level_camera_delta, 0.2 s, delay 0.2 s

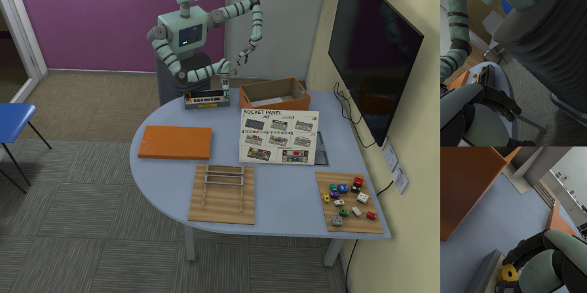R 61 1358 1945, 0 100 0, 0 0 -100, 19, tips 12 23 105, 20 53 106, 5 54 105. L 181 1288 2261, 0 100 0, 89 0 45, 37, tips 13 -14 104, 20 -64 106, 5 -64 105. Base. Camera 1419, 1 68 73, 100 -2 0

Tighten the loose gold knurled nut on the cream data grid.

R501500500500456500511t500494500i500508500m500506500 L500500500500500500501t500500500i500500500m500500500 B500500500
